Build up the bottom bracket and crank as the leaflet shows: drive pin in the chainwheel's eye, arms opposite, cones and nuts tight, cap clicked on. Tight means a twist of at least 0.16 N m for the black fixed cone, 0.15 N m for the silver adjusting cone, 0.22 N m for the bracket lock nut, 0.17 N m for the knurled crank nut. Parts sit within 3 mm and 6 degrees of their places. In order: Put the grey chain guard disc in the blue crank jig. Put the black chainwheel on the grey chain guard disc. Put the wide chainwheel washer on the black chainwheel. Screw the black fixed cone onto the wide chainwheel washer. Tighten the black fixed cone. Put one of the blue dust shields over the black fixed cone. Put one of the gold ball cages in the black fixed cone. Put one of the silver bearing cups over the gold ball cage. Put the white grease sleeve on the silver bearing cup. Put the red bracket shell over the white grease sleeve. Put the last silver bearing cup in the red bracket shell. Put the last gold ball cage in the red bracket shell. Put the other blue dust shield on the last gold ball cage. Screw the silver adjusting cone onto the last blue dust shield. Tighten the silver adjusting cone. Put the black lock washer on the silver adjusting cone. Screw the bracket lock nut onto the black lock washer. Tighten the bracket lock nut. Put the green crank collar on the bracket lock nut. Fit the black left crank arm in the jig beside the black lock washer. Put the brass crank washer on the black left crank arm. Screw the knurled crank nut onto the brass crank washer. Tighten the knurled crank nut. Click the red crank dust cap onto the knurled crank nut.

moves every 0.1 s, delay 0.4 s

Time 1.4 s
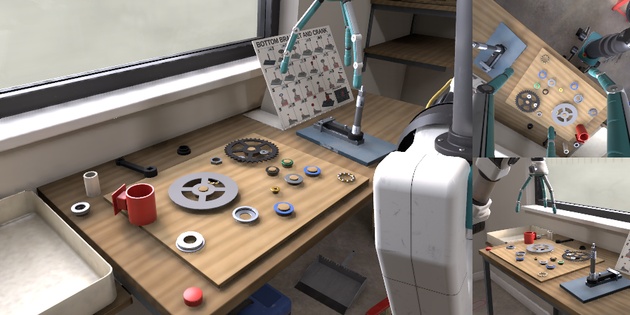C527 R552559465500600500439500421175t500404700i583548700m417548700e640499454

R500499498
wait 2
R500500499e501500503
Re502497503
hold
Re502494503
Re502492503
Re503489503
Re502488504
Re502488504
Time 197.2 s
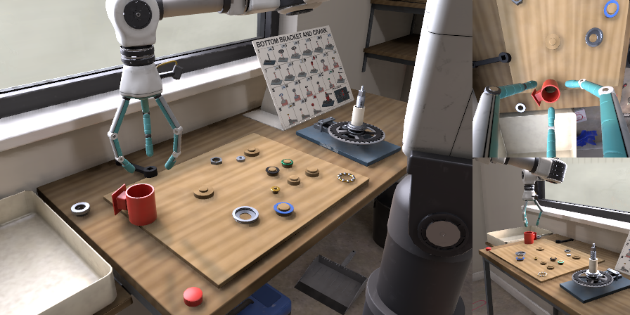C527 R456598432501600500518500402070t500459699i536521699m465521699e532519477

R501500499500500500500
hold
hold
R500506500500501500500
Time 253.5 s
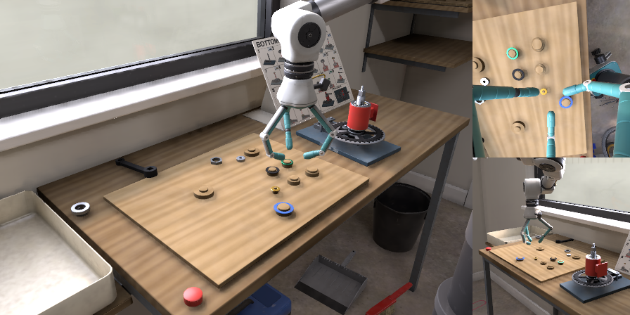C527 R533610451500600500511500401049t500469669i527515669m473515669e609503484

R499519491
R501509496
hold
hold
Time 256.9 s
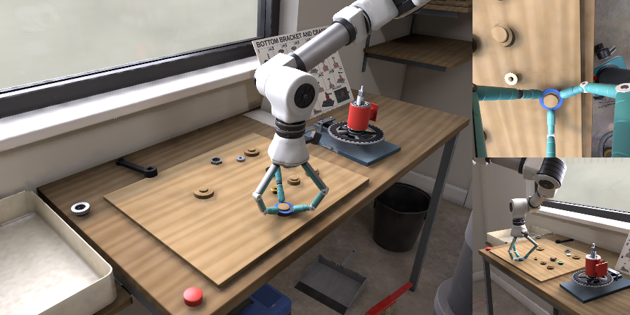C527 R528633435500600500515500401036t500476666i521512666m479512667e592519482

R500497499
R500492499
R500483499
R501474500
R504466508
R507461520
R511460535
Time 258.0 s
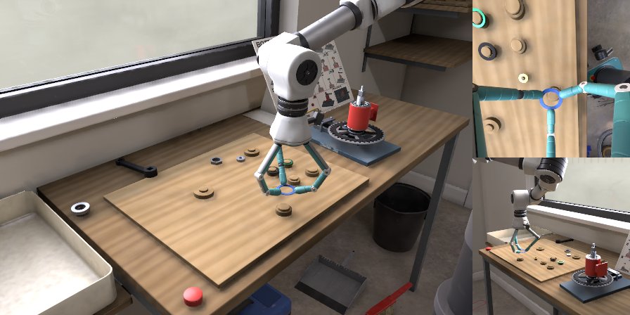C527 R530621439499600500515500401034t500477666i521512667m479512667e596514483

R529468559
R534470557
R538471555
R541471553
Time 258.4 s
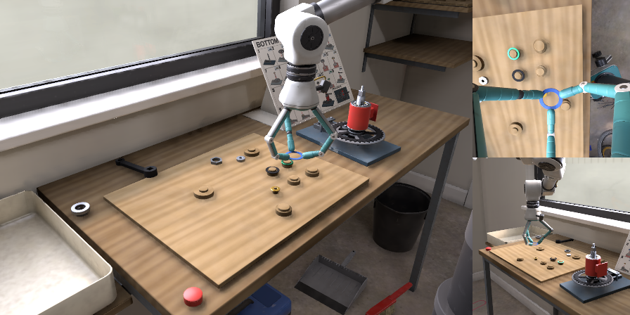C527 R536609457500600500516500401034t500477666i521512667m479512667e611502484

R544471551e543474483
R545470550e541477481
R545470549e539481480
R547474549
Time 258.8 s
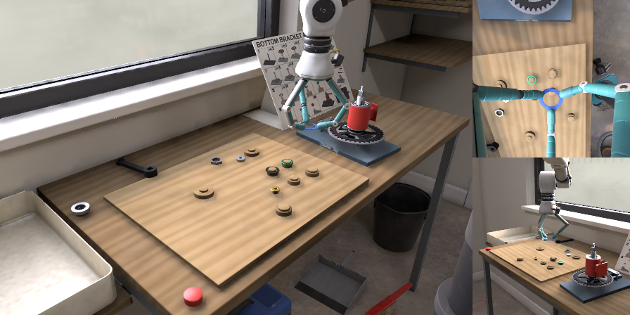C527 R547600476500600500516500401034t500477666i521512667m479512667e627492481

R547479551
R548487552
R548494553
R547499552e511498493
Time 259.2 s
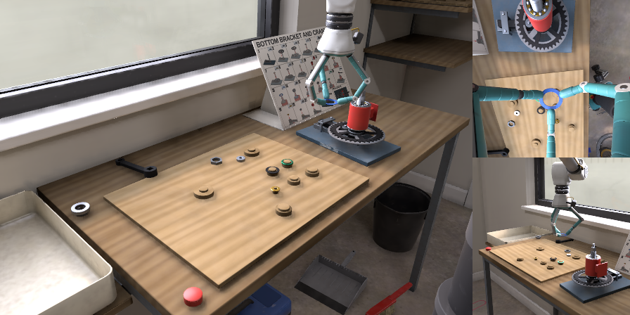C527 R560591491500600500516500401034t500477666i521512667m479512667e641483475

R545501548
R536501539
R527500529
R516500516
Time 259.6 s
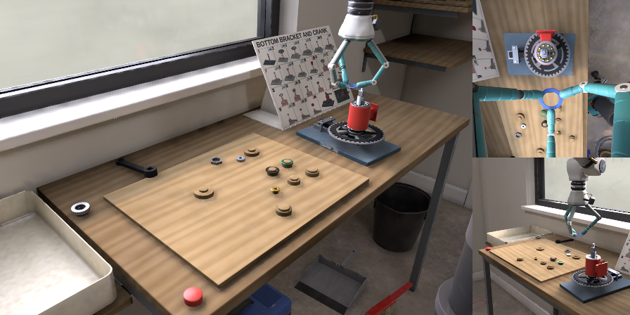C527 R578587510500600499516499401034t500477666i521512667m479512667e649478470

hold
R502499501501500499500
hold
Rm502498498
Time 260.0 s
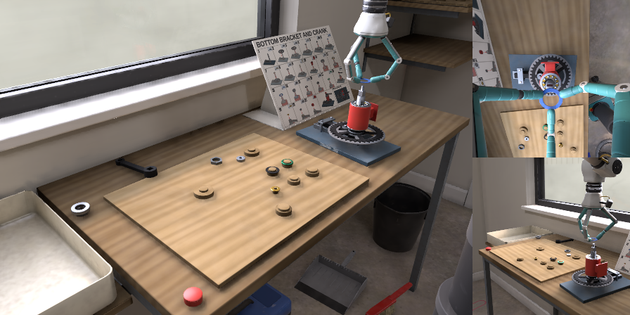C527 R590587523499600499516499401035t500477666i521512667m479512667e651478468

hold
R500498498
hold
R499498498
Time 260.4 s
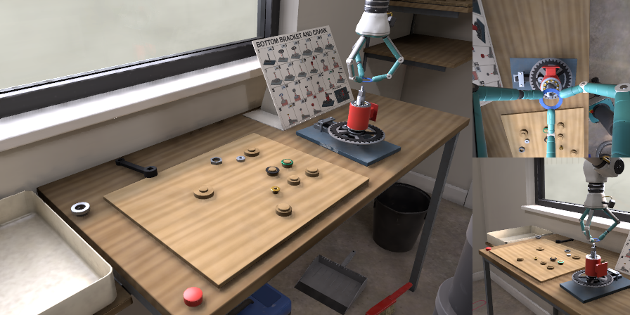C527 R591587525500600500516500401035t500477666i521512667m479512667e651478468

R499498498
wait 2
R499508497
R498518496
R498530496
R498536497
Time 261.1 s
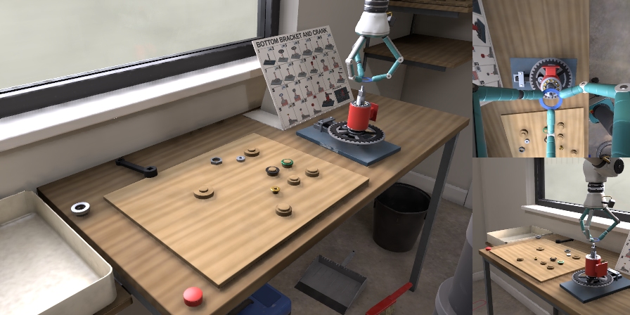C527 R591587524500600500516500401035t500477666i521512667m479512667e651478468

R500534498
R500527499
R500517498
R500509499
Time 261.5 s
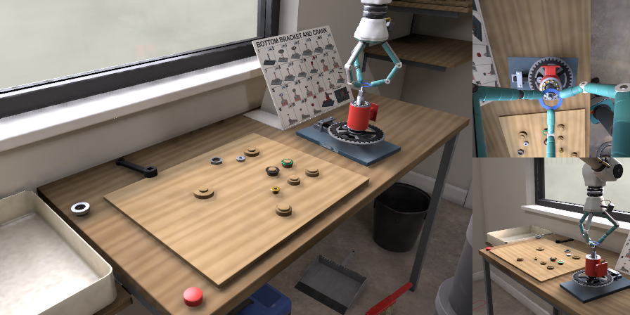C527 R591592524500600500516500401035t500477666i521512667m479512667e650479469

hold
hold
R500499498
hold
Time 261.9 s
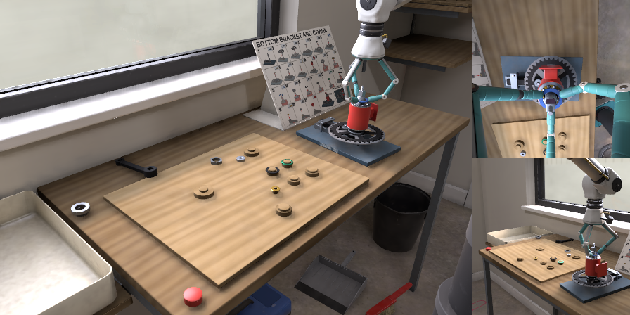C527 R590602524500600500516500401035t500477666i521512667m479512667e646481472

hold
Rt500501500i499499500m501499500
Rt500499500i499500500m501500500
Ri501501500m499501500
Rt500498500i502501500m498501500
Rt500497500i503501500m497501500
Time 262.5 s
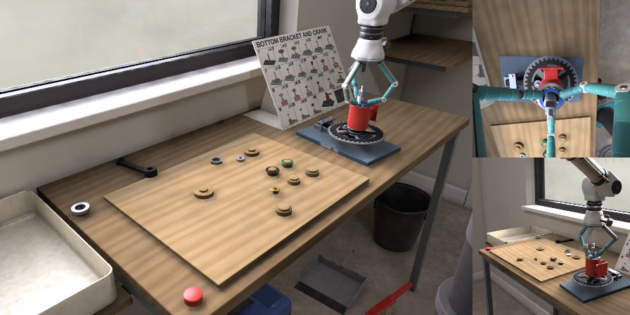C527 R590604524500600500516500401035t500477666i521512667m479512667e646481472

Rt500495500i504502500m496502500
Rt500496501
Rt500497501
R500494498
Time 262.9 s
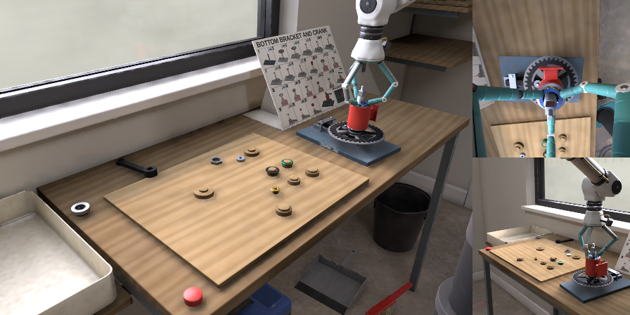C527 R590604524500600500516500401036t500476666i521512667m478512667e646481472

R500486498m500501500e505502497
R500475498
R500463499
R500455498
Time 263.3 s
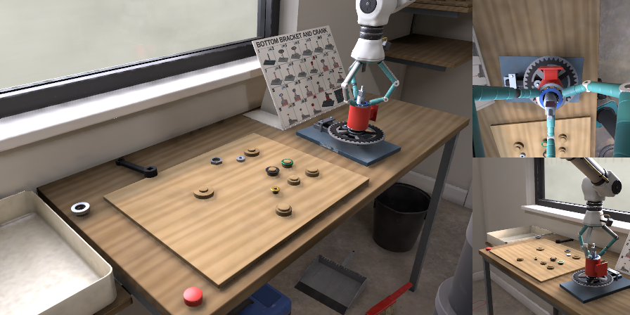C527 R590604524500600500516500401045t500471667i525514667m474514667e646481472

R500451498
R500456498
R500464498
R500476499
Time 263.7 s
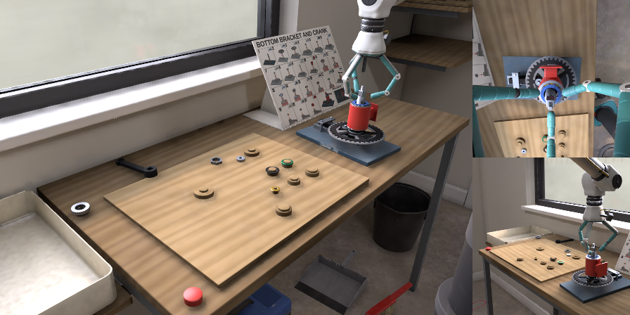C527 R590597524500600500515500401047t500470667i526514667m474515667e648480470

hold
R500494499
hold
hold
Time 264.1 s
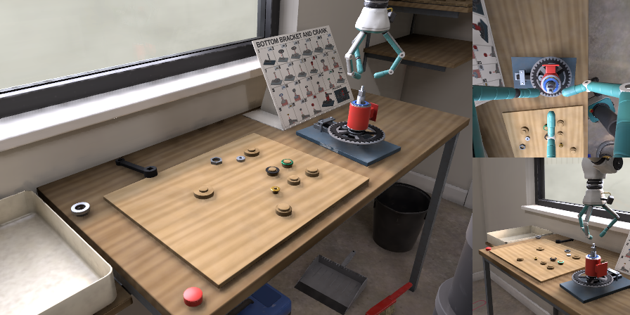C527 R590583524500600500515500401047t500470667i526514667m474515667e652477467

hold
hold
hold
hold
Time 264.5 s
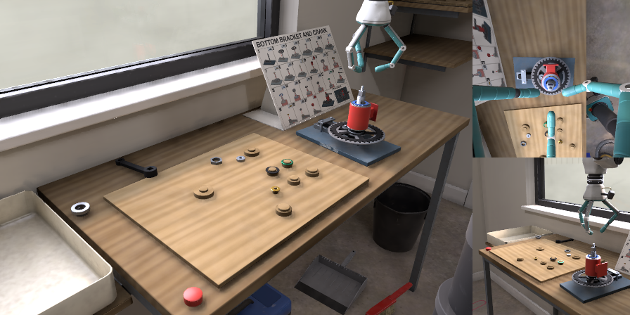C527 R591580524500600500516500401047t500470667i526514667m474515667e653476467

R499499499
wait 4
R501499498
R502499498 B502500500
R504499497 B505500500
R506499496 B507500499
R508499495 B509501499
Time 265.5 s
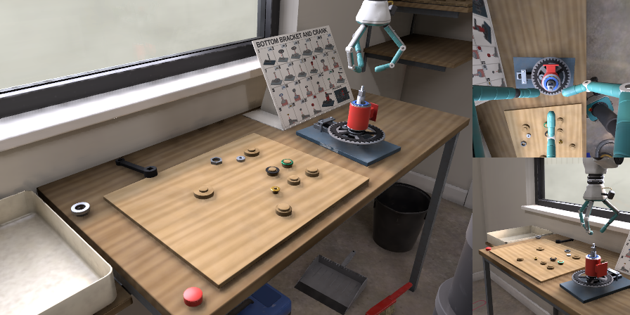C527 R590580524500600500515500401047t500470667i526514667m474515667e653476467

R511498494500499500500e506502496 B511501499
R513498494 B513501499
R513498494 B514500499
R516499494 B515501499
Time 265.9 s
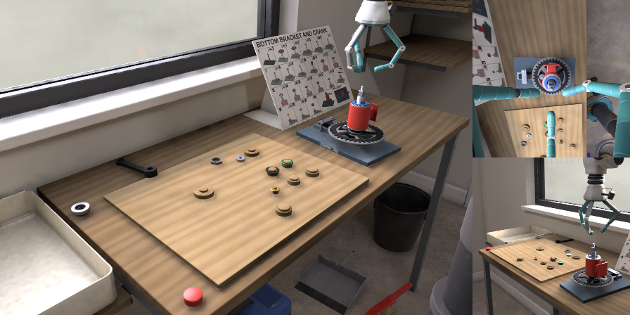C527 R590580524500600500515500401047t500470667i526514667m474515667e652476467

R517499493 B515501498
R517499492 B516501498
R517498492 B516500499
R516499493 B516501499
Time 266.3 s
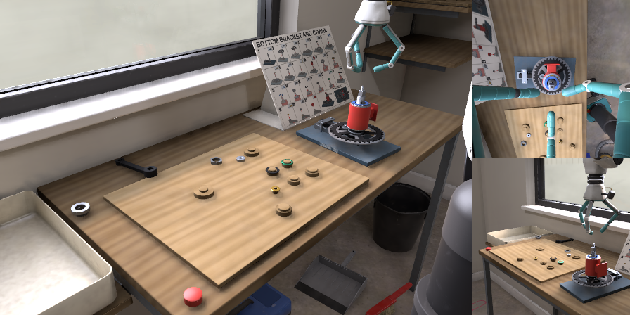C527 R590580524500600500516500401047t500470667i526514667m474515667e650475466

R515499493 B515501499
R515499493 B514501499
R513498493500499500500 B512500499
R512499495 B511500499
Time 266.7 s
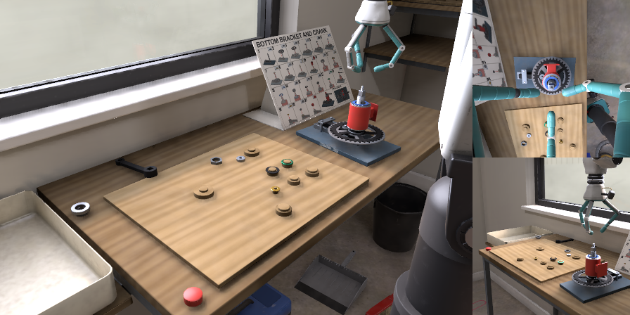C527 R590580524500600500516500401047t500470667i526514667m474515667e648473464

R510499495 B509500499
R507499496 B506501499
R505498497 B504501500
hold
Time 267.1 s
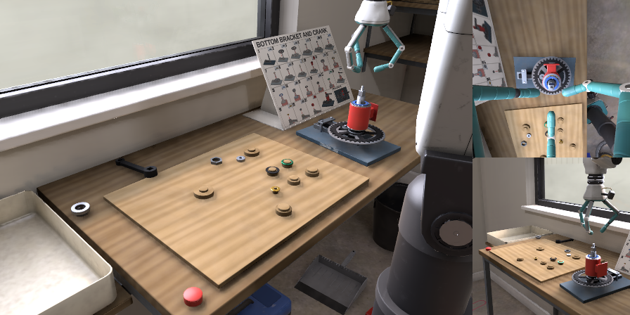C527 R590580524500600500516500401047t500470667i526514667m474515667e645471463

R501498498
hold
hold
R489499494500498500500
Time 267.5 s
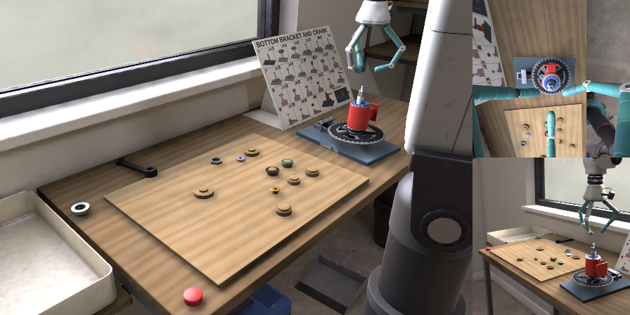C527 R590580524500600500516500401047t500470667i526514667m474515667e644470462

R477500487500497500500
R460502479500494500500
R448504472500491500500
R440507468500488500500e479512522
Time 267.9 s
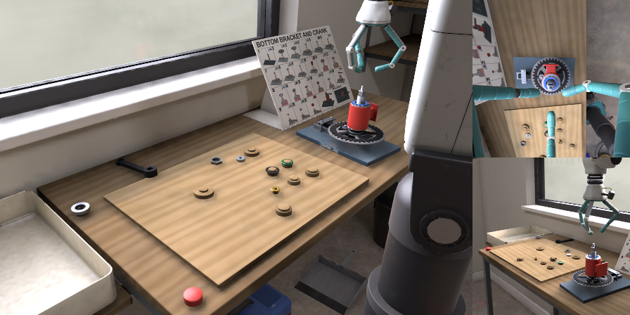C527 R590580524500600500516500401047t500470667i526514667m474515667e644470462

R436510466500486500500e476517525
R435512465500485500500
R435513465500484500500
R435514465500482500500
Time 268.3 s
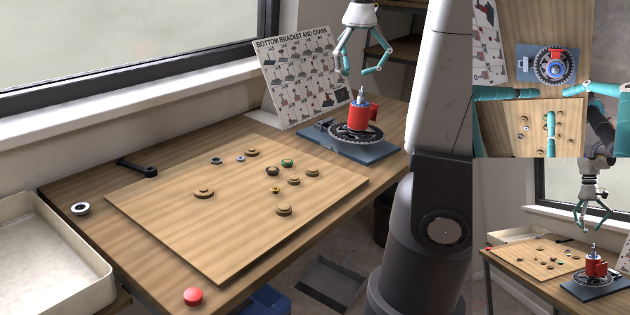C527 R578581518500600500523500403047t500470667i526514667m474515667e641470465

R436514465500481500500
R436514465500480501500
R436514465499480501500
R436514465499479500500
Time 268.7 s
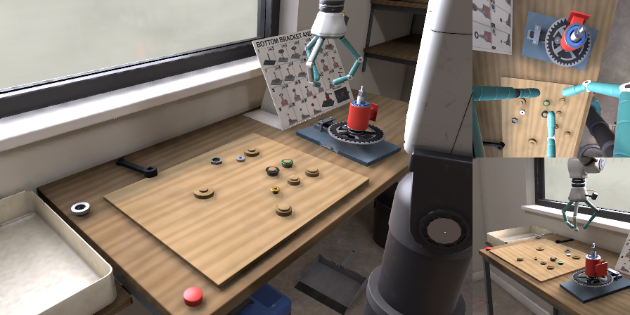C527 R556585507501600500540500408047t500470667i526514667m474515667e633476473

R436514465500479500500
R436514465500478500500
R436514465500478501500
R437513465500478501500
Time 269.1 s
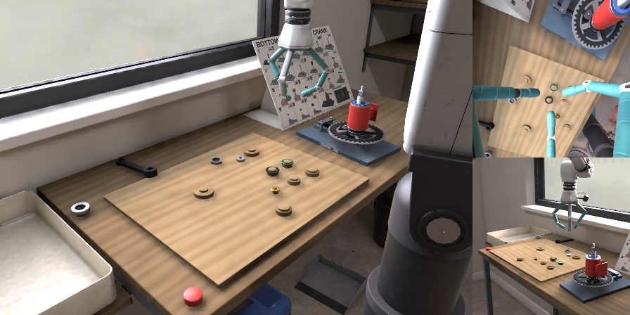C527 R538590498500600500557500418047t500470667i526514667m474515667e619484483

R437513465501478501500
R436513464501478501500e437526504
R436514465501479500500e435525500
R436514465500479500500
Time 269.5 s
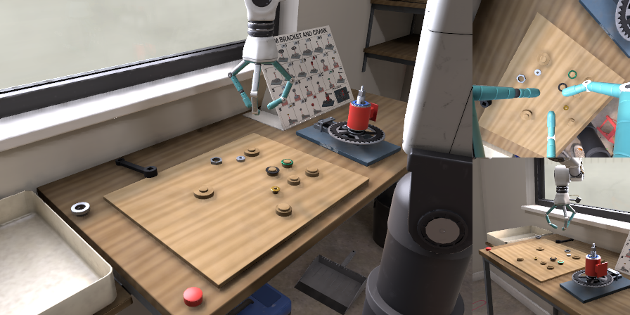C527 R513596486500600499578499437047t500470667i526514667m474515667e600495490

R437514465500479500500
R437514465500480501500
R437513465501480501500
R437513465501481501500
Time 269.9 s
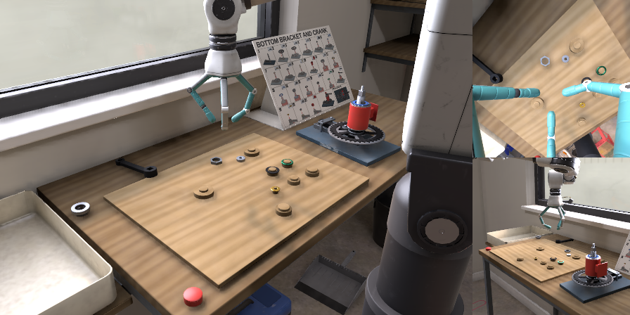C527 R492601475500600500591500458047t500470667i526514667m474515667e579505492

R437514465501482501500
R437514465500484501500
R437513465500485501500
R437513465500486501500
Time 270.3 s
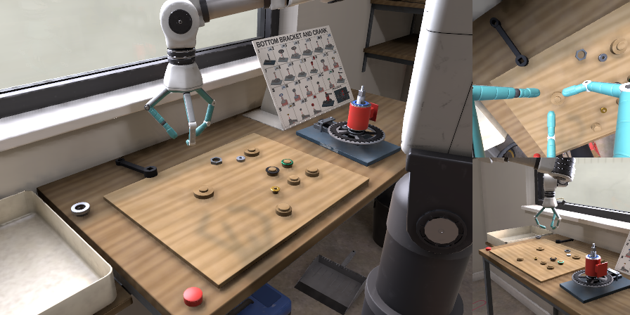C527 R471606464501600500598499480047t500470667i526514667m474515667e556513488

R437514466501488501500
R438516466501491501500
R439518466501494501500
R443521468
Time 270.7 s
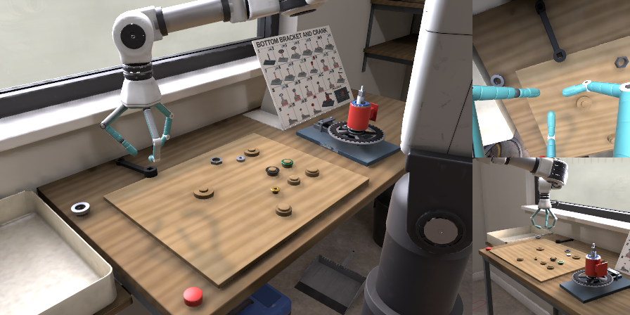C527 R449611454501600499600499499047t500470667i526514667m474515667e535519479

R450524472
R465526480
R480525488
R493518495
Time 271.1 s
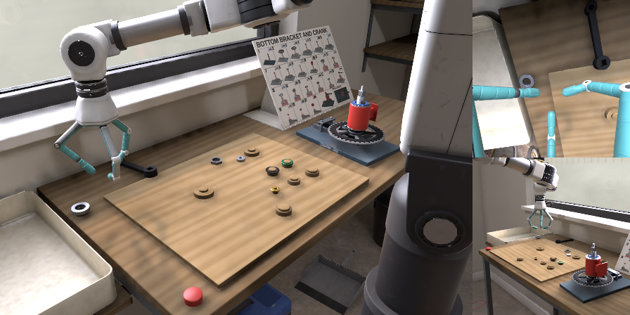C527 R428617443501600499600499509047t500470667i526514667m474515667e515522464

hold
hold
hold
hold
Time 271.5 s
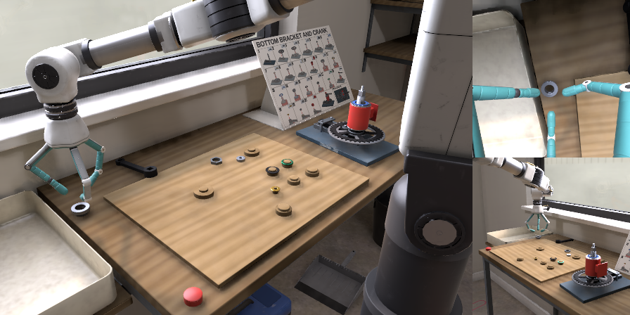C527 R416625437501600500600499510047t500470667i526514667m474515667e501526447

hold
hold
hold
R501498499
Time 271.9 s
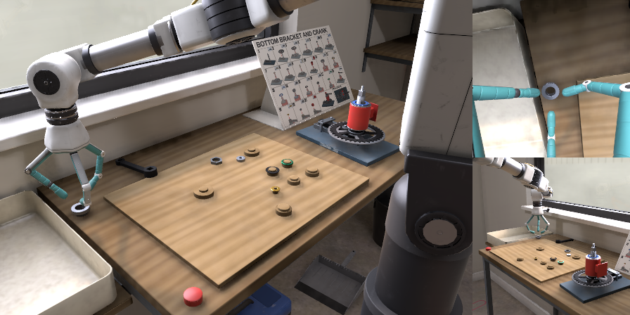C527 R416627437500600500600500510047t500470667i526514667m474515667e501527446

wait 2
R500505500
R499511501
R499516500
R499516499
R499515499
R500513499
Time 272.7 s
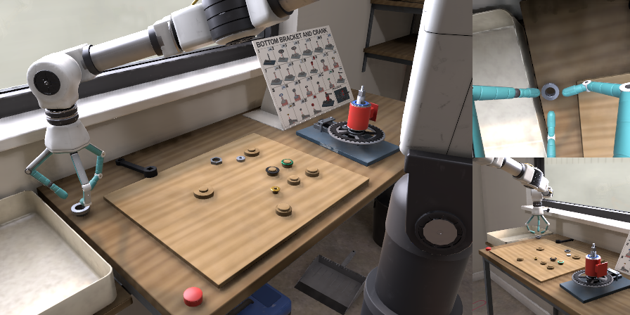C527 R416628438500600500600500510047t500470667i526514667m474515667e501527445

R501509498
hold
hold
hold
